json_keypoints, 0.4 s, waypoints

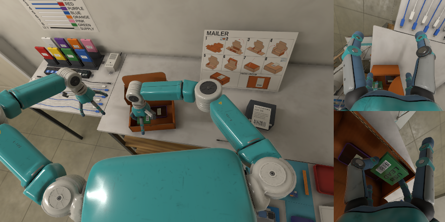R 408 124 847, -6 8 -100, 4 100 8, 59, tips 0 -36 123, 84 0 118, 0 37 123, -76 0 122. L 477 357 919, 1 0 -100, 73 68 0, 126, tips 0 73 123, 72 0 123, 0 -73 123, -73 0 123. Base. Camera -10 -69 1653, 48 8 -87, -6 -99 -13
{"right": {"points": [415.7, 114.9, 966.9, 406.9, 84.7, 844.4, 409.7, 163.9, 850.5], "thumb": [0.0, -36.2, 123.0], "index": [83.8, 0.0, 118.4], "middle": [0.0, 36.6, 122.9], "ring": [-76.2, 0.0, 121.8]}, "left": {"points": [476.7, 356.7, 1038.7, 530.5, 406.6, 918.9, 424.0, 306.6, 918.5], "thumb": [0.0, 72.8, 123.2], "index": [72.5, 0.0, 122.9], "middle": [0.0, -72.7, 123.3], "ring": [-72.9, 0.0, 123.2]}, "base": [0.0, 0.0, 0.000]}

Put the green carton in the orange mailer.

{"right": {"points": [414.7, 115.6, 917.9, 407.5, 92.1, 796.1, 409.8, 156.9, 800.7], "thumb": [0.0, -17.0, 117.2], "index": [84.6, 0.0, 118.1], "middle": [0.0, 9.7, 113.9], "ring": [-75.9, 0.0, 122.0]}, "left": {"points": [475.5, 357.6, 1038.9, 530.5, 407.6, 919.7, 424.6, 306.9, 918.2], "index": [72.4, 0.0, 123.0], "middle": [0.0, -72.6, 123.4], "ring": [-72.8, 0.0, 123.3]}, "base": [-0.2, 0.0, 0.000]}
